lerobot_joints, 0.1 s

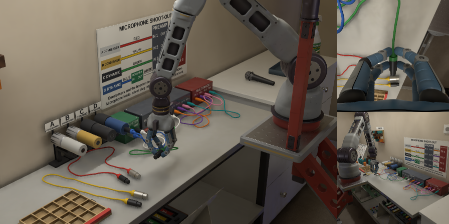R joints -38 43 120 0 18 -155, 560 290 98, 0 0 -100, -97 -22 0, 2, tips 18 -7 146, 18 10 146, -18 15 147, -18 -14 146. Torso joints 549. Base. Camera -308 1359 866, 56 -72 -41, -79 -62 0
{"j1.pos": -38.3, "j2.pos": 42.5, "j3.pos": 119.9, "j4.pos": 0.1, "j5.pos": 17.7, "j6.pos": -154.7, "grip.pos": 1, "thumb_x.pos": 18.1, "thumb_y.pos": -7.3, "thumb_z.pos": 146.1, "index_x.pos": 18.4, "index_y.pos": 10.4, "index_z.pos": 146.3, "middle_x.pos": -18.4, "middle_y.pos": 14.5, "middle_z.pos": 146.6, "ring_x.pos": -18.4, "ring_y.pos": -14.0, "ring_z.pos": 146.2, "t1.pos": 549.2, "forward.pos": 0.0, "left.pos": 0.0, "turn_left.pos": 0.0}

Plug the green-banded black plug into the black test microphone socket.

{"j1.pos": -37.2, "j2.pos": 39.6, "j3.pos": 115.9, "j4.pos": 0.1, "j5.pos": 24.5, "j6.pos": -134.9, "grip.pos": 0, "thumb_x.pos": 18.2, "thumb_y.pos": 14.8, "thumb_z.pos": 133.6, "index_x.pos": 18.4, "index_y.pos": -21.0, "index_z.pos": 127.7, "middle_x.pos": -18.4, "middle_y.pos": -18.9, "middle_z.pos": 127.9, "ring_x.pos": -18.4, "ring_y.pos": 17.9, "ring_z.pos": 128.5, "t1.pos": 549.2, "forward.pos": 0.0, "left.pos": 0.0, "turn_left.pos": 0.0}
